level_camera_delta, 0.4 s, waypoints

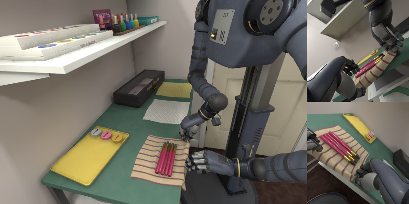R 133 533 566, 0 100 0, -99 0 17, 0, tips 16 48 124, 21 61 125, 4 55 125, -13 52 121, -28 54 109. L 127 536 419, -68 71 19, 68 71 -20, 45, tips 15 -17 124, 21 -77 125, 4 -77 126, -12 -78 122, -27 -79 110. Base. Camera 1021, -3 50 87, 100 6 0

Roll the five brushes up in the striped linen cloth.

R500500500t502518492i499490497m501494498r500500500l500500500 L505510524505501518501t500500500r500500500l500500500 B500500500
